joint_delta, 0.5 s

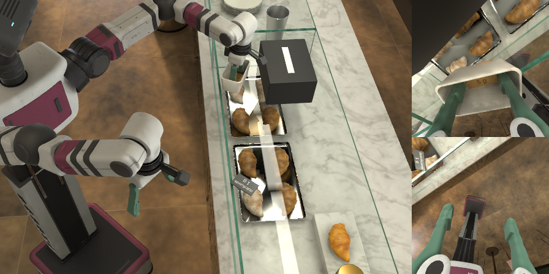R joints 114 7 6 -156 115 -159, 527 9 1331, 0 0 -100, 0 -100 0, 100. L joints -2 96 90 96 -92 19, 318 584 1131, -6 -1 -100, 34 -94 -1, 64. Torso joints 880. Camera 968 -319 2220, -40 47 -79, 75 66 0

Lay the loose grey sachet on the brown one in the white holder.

L534546474549466491500
